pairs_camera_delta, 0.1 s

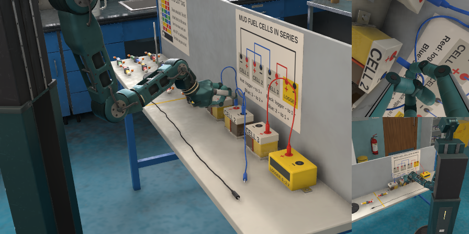R 197 -68 1680, 92 9 39, 23 -92 -32, 13, tips 0 28 103, 7 4 149, -7 4 149. Base. Camera 743, -7 -91 -40

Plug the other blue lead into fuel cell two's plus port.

position x=-1 y=+6 z=+2 rotation rx=-0.2 ry=-0.1 rz=+0.3 grip=-2 thumb thumb_x=+0 thumb_y=+0 thumb_z=+0 index index_x=-13 index_y=-7 index_z=-9 middle middle_x=+12 middle_y=-7 middle_z=-9
